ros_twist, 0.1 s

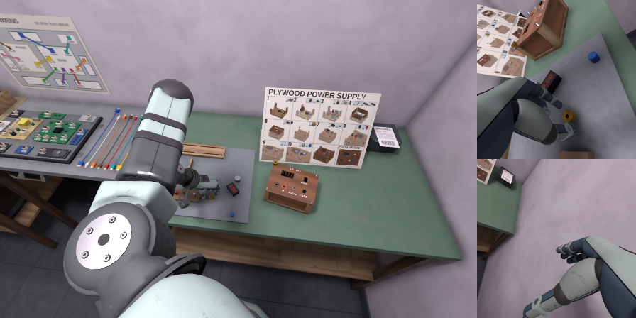R 332 -452 550, 0 0 -100, 100 0 0, 81, tips 13 -10 103, 18 89 104, 3 90 105, -11 90 102. L 331 403 34, -1 -1 -100, -92 40 0, 16, tips 13 -19 104, 13 -60 105, 5 -37 62, -9 -34 55. Base. Head 43 52. Camera 108 53 765, 45 42 -79, 69 -73 0

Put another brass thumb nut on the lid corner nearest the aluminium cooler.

right_twist: {linear: {x: 0.000, y: 0.000, z: 0.000}, angular: {x: 0.00, y: 0.00, z: 0.00}}
right_gripper: {position: 0.081}
right_thumb: {thumb_x: 0.000, thumb_y: 0.000, thumb_z: 0.000}
right_index: {index_x: 0.000, index_y: 0.000, index_z: 0.000}
right_middle: {middle_x: 0.000, middle_y: 0.000, middle_z: 0.000}
right_ring: {ring_x: 0.000, ring_y: 0.000, ring_z: 0.000}
left_twist: {linear: {x: 0.001, y: -0.005, z: -0.028}, angular: {x: 0.00, y: 0.00, z: 0.00}}
left_gripper: {position: 0.016}
left_thumb: {thumb_x: 0.000, thumb_y: 0.000, thumb_z: 0.000}
left_index: {index_x: 0.000, index_y: 0.000, index_z: 0.000}
left_middle: {middle_x: 0.000, middle_y: 0.000, middle_z: 0.000}
left_ring: {ring_x: 0.000, ring_y: 0.000, ring_z: 0.000}
cmd_vel: {linear: {x: 0.000, y: 0.000}, angular: {z: 0.00}}
head: {pan: 0.00, tilt: 0.00}
